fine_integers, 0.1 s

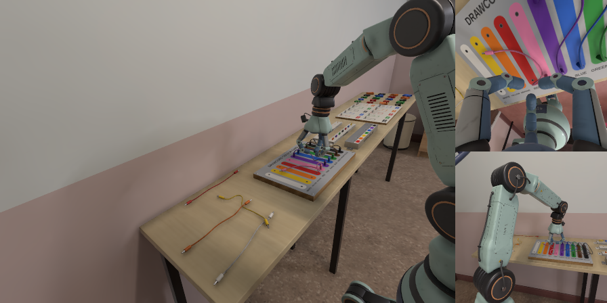R 391 -179 88, 4 12 -99, -84 -53 -10, 26, tips 0 -21 133, 18 11 133, -18 11 133. Base. Camera 53 584 495, 66 -62 -42, -72 -69 -9
39060,-17921,8798,-26386,14511,305,2585,0,-2069,13270,1833,1077,13291,-1797,1052,13292,0,0,0

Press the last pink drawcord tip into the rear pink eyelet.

40067,-17133,8813,-28114,8538,-168,2552,0,-2114,13269,1823,1072,13297,-1813,1056,13322,-8,10,0
